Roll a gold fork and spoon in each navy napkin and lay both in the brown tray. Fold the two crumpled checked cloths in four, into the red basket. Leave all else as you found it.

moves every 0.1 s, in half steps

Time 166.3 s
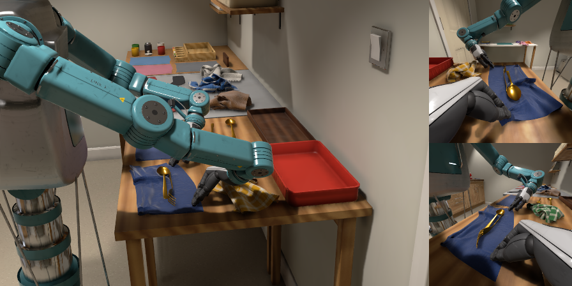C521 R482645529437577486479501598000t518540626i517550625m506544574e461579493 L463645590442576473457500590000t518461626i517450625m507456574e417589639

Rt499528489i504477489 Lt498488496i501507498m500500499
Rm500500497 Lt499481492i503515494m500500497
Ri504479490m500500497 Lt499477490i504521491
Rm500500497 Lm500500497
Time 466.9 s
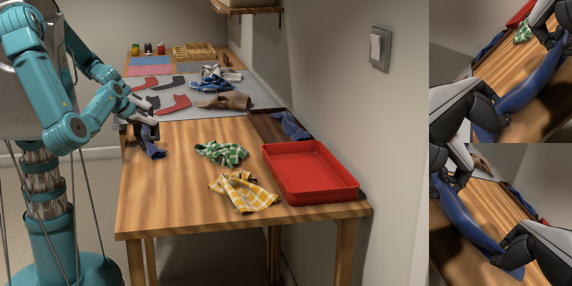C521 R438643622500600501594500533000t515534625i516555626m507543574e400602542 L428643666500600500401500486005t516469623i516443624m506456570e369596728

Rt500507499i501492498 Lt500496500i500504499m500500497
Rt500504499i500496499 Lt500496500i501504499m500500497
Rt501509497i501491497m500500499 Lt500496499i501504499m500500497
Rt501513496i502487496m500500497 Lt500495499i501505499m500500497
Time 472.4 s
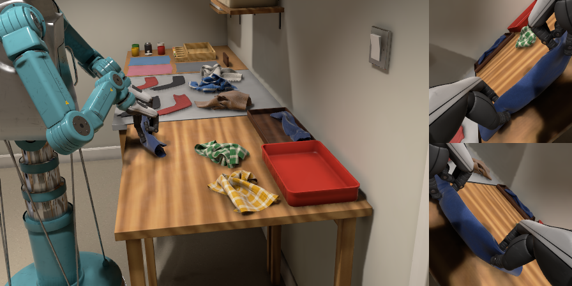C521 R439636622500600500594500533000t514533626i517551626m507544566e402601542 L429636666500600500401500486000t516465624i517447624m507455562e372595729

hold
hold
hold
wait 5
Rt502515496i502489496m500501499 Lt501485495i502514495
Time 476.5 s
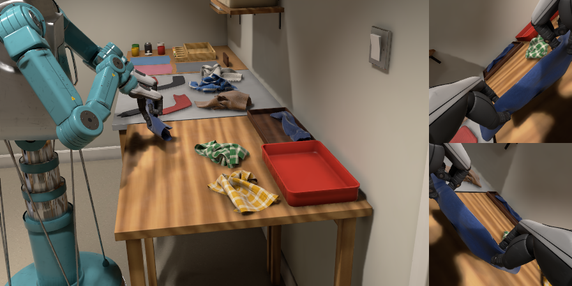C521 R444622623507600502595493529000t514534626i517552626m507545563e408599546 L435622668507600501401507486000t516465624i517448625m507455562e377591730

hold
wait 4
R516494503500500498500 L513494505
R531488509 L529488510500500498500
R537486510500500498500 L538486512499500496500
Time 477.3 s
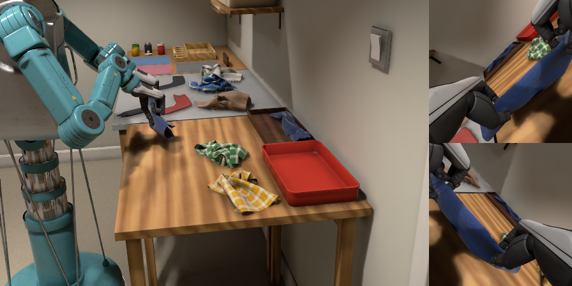C521 R447621624507600502595492529000t514534626i517552626m507545563e409599547 L437621669507600502401508486000t516465624i517448625m507455562e378591730

R537486510501500496500 L538486512
R537486510501500496500 L536486512501502496500e517482506
R538486512501500496500 L536484512
R538490512501498496500 L538490514501500496500
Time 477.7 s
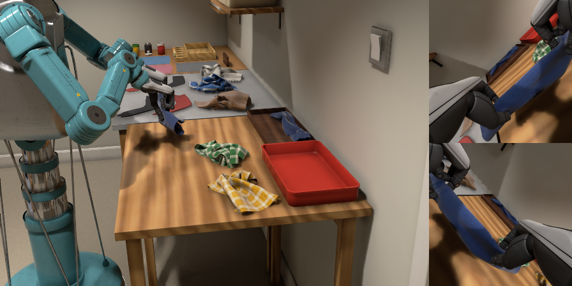C521 R455618626509600503595490529000t514534626i517552626m507545563e413597550 L445618671510600501401510486000t516465624i517448625m507455562e381588731

R538494512 L540494515
R538496514501500496500 L537496516500500498500
R537496516 L537496516501500496500
R538496514501500496500 L537496516
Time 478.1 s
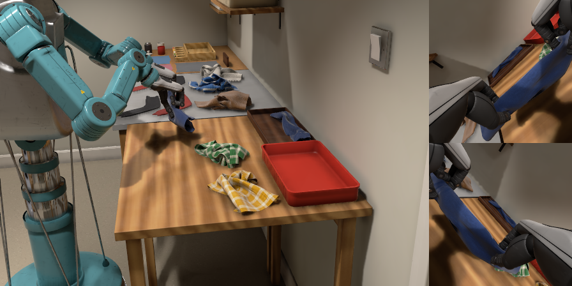C521 R463617629511599503595488529000t514534626i517552626m507545563e416596553 L454618674512599502402512486000t516465624i517448625m507455562e384586731

R538496514 L537496516499500496500
R540496515501500496500e520488512 L537498516
R540498515 L537498516500500498500
R538498514501500496500 L537496516501500496500
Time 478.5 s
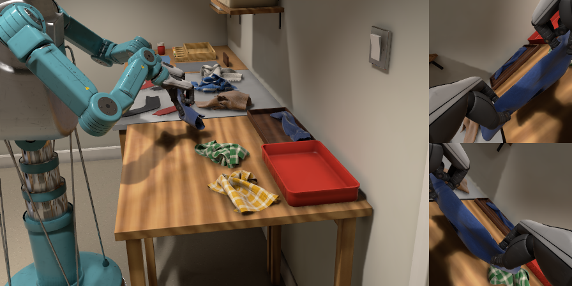C521 R471617633513599504595486529000t514534626i517552626m507545563e420593556 L462617678513599502402514486000t516465624i517448625m507455562e386585730

R538496514 L537496516
R537496516503498497500 L537498516501500496500e512486501
R538496514 L537498516
R540496515501500496500 L537496516501500496500
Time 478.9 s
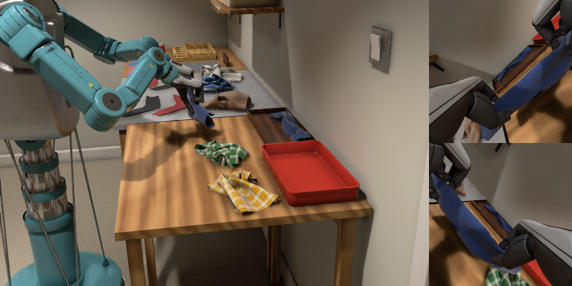C521 R479616636515599505594484529000t514534626i517552626m507545563e423591560 L470617681516599502402516486000t516465624i517448625m507455562e388582730

R536496514 L536496516
R523498509 L522498511
hold
R500500498500500498500
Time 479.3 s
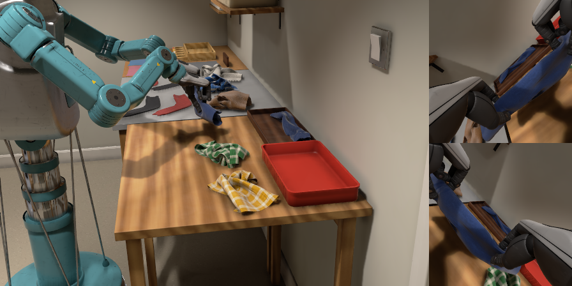C521 R484616638516599505594483529000t514534626i517552626m507545563e424590563 L475616683517599502402517486000t516465624i517448625m507455562e390581729

R500500498
hold
L500500500
hold
B501500500
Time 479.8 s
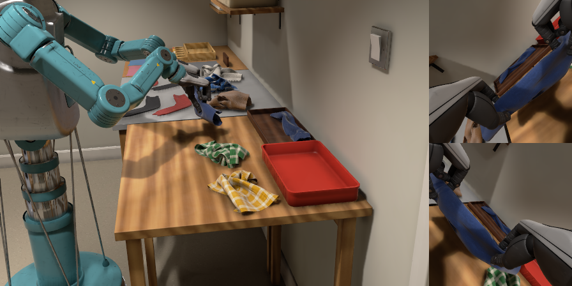C521 R484616638517598505594483529000t514534626i517552626m507545563e424590563 L475616683517599502402517486000t516465624i517448625m507455562e390582729

B508496500
B521489501
B534482502
B543478502
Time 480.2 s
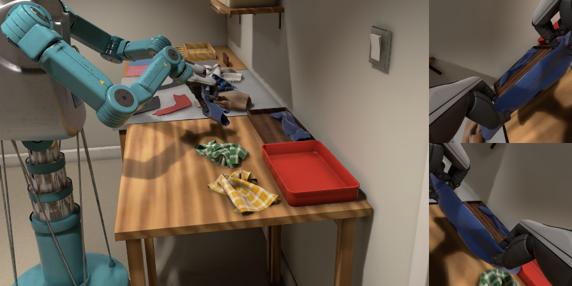C521 R493616636517598505594482529000t514534626i517552626m507545563e433590561 L483616681517598502403517486000t516465624i517448625m507455562e399582727

B547477501
B545478501
B537481501
B524487501
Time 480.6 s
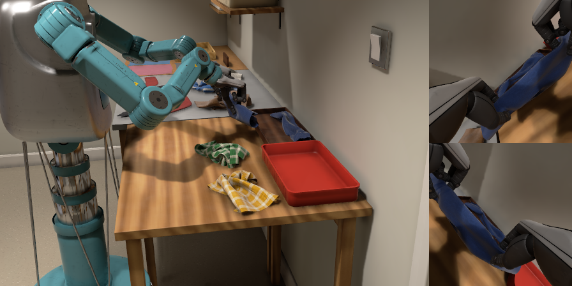C521 R515616631516599505594483529000t514534626i517552626m507545563e455590555 L505617676517599503403517485000t516465624i517448625m507455562e419582722

B510495501
Rt503521493i503482492
Rt502516496i502487495
Rt502518495i502485494
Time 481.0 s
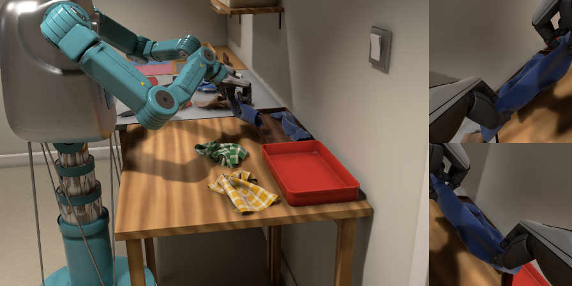C521 R517616631517598505594483530000t513534626i516552626m507545563e458590555 L507616675517599502403517485000t516465624i517448625m507455562e422582721

Rt503520494i503483493
Rt503521493i504481492
Rt503523492i504479491
Rt503522493i503480492
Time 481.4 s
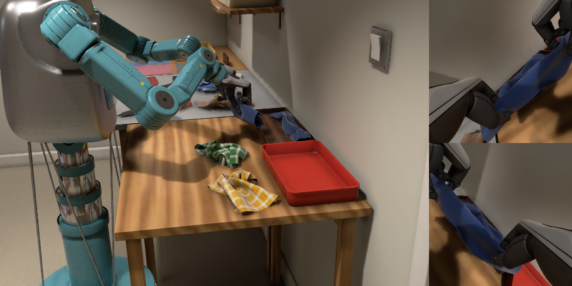C521 R517616630517598505594483530000t513534626i516552626m507545563e457590555 L507616675517599502403517485000t516465624i517448625m507455562e422582721

Rt503523492i504479491
Rt504525491i505477490
Ri505477490
hold
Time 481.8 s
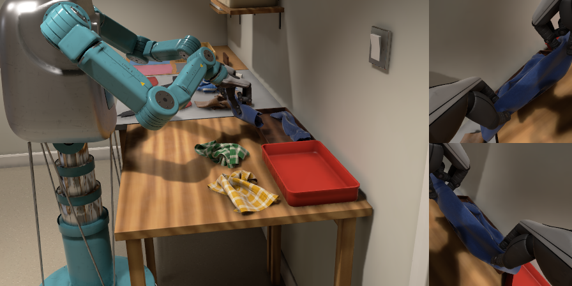C521 R517616630517598505594483530000t513534626i517552626m507545563e458590555 L507616675517599503403517485000t516465624i517448625m507455562e422582721

R500500500
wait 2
R512500503t503525491i504478490 L514500503
R523502505500502498500 L527502506500502498500
R529504506t504526491i505477490 L533502507
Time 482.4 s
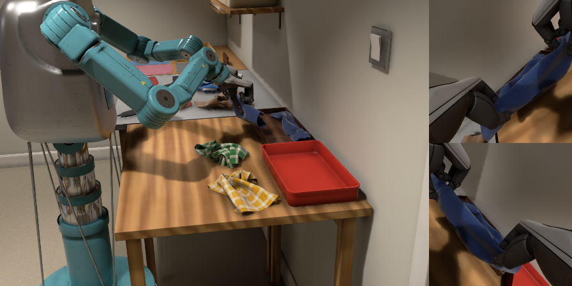C521 R520616631517598505594482529000t513534626i517552626m507545563e458590556 L510617676517598503403518486000t516465624i517448625m507455562e423581720

R529504508500502498500t503523492i503479491 L533502509500502498500
R529502508500502498500t504525491i504477490 L531502509
R529502506500502498500t504526491 L531502509501502496500
R529504506501502496500 L533502507
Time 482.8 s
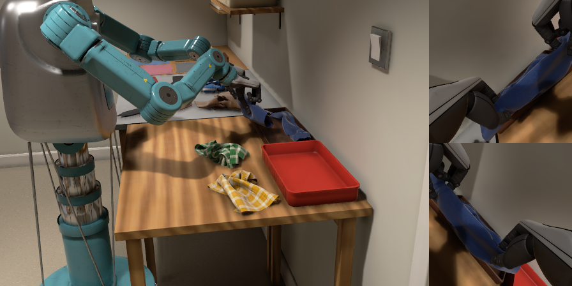C521 R526617633518598505594481527000t514534626i517551626m507545563e460588560 L517617677519598503403519487000t516465624i517448625m507455562e426580718

R529504506501502496500 L533502507
R529504506500502498500 L531504507498502498500
R527506506500502498500t503521493i503483493 L531506509
R527510506502502498500t503519494i503485494 L531508509500502498500
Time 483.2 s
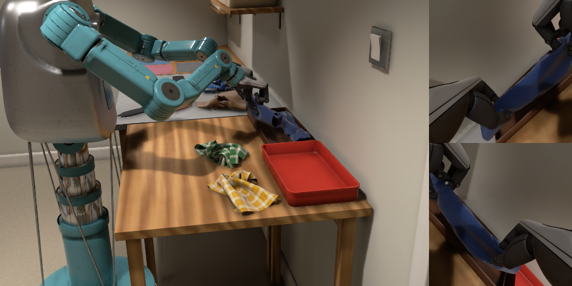C521 R532618634520598505594480526000t514534626i517551626m507545563e461587563 L524618679520598502403520488000t516465624i517448625m507455562e429579715

R527512506502504498500t502517495i502486495 L529510506
R525512506500504498500t502519494i501484493 L529512506501502496500
R525512508t501520493i496482492 L529512506
R525514506500502498500t503523493i501480492 L529512506
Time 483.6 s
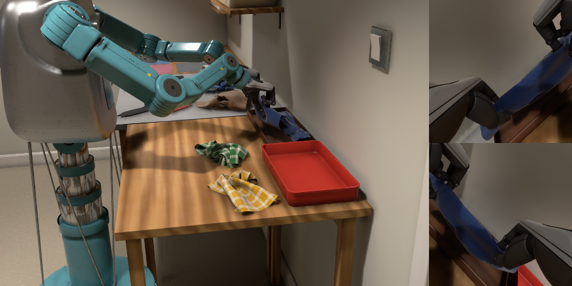C521 R538621635521598505595479523000t515533626i523551626m507545563e462585567 L531621681522598503403522489000t516465624i517448625m507455562e432579712

R523516505t502525492i498480491 L530512505
R518520504t503527490i499478489 L523520505500502498500
R514524503 L516526503
R510528502 L509532504
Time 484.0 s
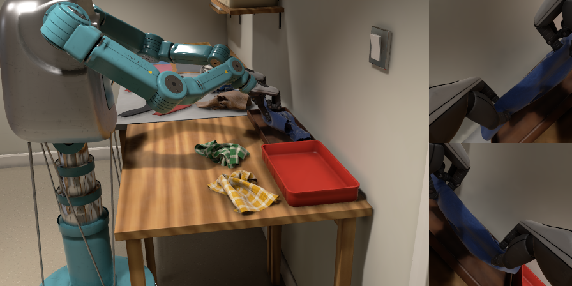C521 R542626636521598505595478522000t512534626i517552626m507545563e462584571 L536625681522597502403522490000t516465624i517448625m507455562e434578708

R510526502t505526491 L509528504
R506516501 L505518503
hold
R500500498 L500500500
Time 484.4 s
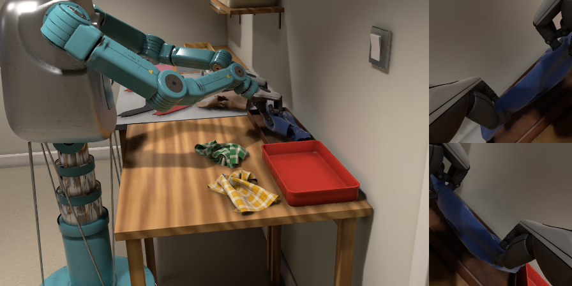C521 R544629637521598505595478522000t512535626i517552626m507545563e462584573 L537629682522597502403523490000t516465624i517448625m507455562e435579705

hold
hold
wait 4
R500502500 L500502502
R500506500 L500506502e502494502
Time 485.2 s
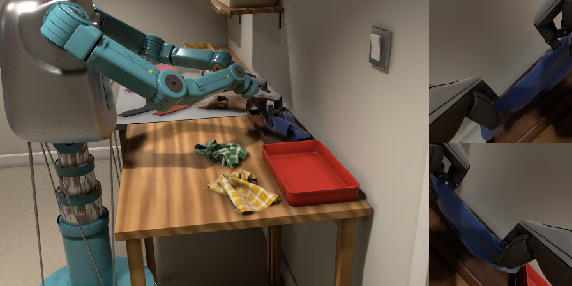C521 R544630637522598505595478522000t512535626i517552626m507545563e462584573 L537630682522597502403523490000t516465624i517448625m507455562e435579705

R500510500 L500510502500500502500e504496501
R500512500 L500510500e503500497
R500512498 L500512500
R500510500 L500510502
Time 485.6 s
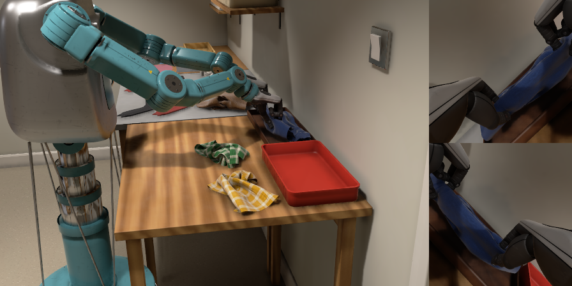C521 R544632637522598505595478522000t512535626i517552626m507545563e462584574 L537631682522598502403522490000t516465624i517448625m507455562e436579705

R500512500 L500512502500498502500
R500512500498500502500 L500512500
R500512498 L502510500
R502510500 L502510500
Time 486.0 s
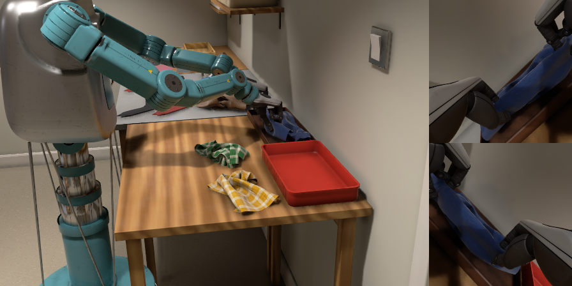C521 R544635637521598504595479522000t512535626i517552626m507545563e461584575 L537634682521598502403521489000t516465624i517448625m507455562e436579703

R504510501 L502510500500500502500
R504510501500500502500 L503510503
R504510501 L506508501
R506508501 L504510501
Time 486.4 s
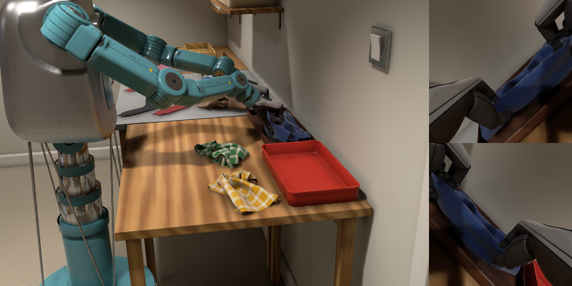C521 R545637637520598504595480522000t512535626i517552626m507545563e462583577 L538637682520598502403520489000t516465624i517448625m507455562e437579701

R506508499500500502500 L504510501500500502500
R506508501 L506510501
R506510501 L506508501
R506510501 L506510501500500502500
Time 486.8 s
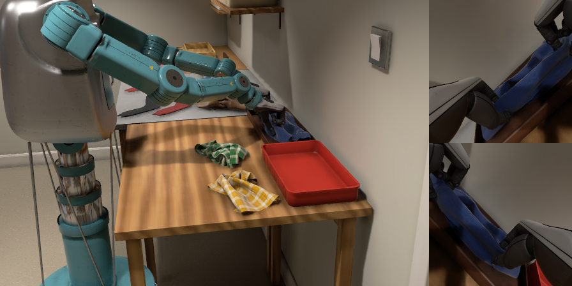C521 R546639637519598504596481522000t512535626i517552626m507545563e462582580 L539639682519598502402519489000t516465624i517448624m507455562e438578699

R506510501500500502500 L506510499
R506510501e508484510 L506508501
R503510503t505524492i504478491e508484510 L506508501502500502500
R504510501t505524491i504477490e503486513 L506510501
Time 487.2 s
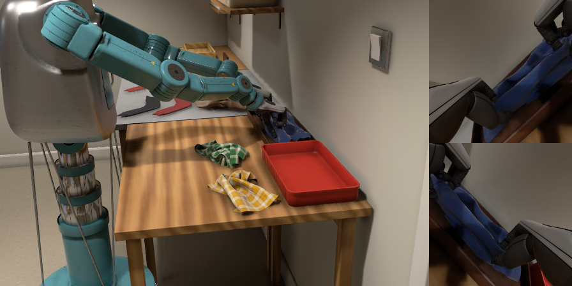C521 R547641638518598504596482522000t512535626i516552626m507545563e463579582 L541641683517598502402517489000t516465624i517448624m507455562e440577695

R504506501500500502500t505525491i504476489e501490513
R502504498t505524492i504479491e501496504 L500504500
Rt505526491i504478490
hold
